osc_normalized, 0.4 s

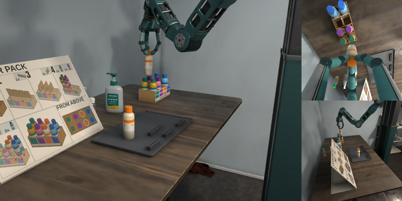R 493 -270 249, 0 2 -100, -59 81 2, 19, tips 0 -18 153, 15 9 153, -16 9 152. Base. Camera 3 1009 398, 34 -90 -27, -94 -35 1

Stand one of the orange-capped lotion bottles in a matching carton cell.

[0.078, -0.563, -0.021, 0.004, -0.001, -0.261, 0.94, 0.000, 0.000, 0.000, 0.000, 0.000, 0.000, 0.000, 0.000, 0.000, 0.000, 0.000, 0.000]
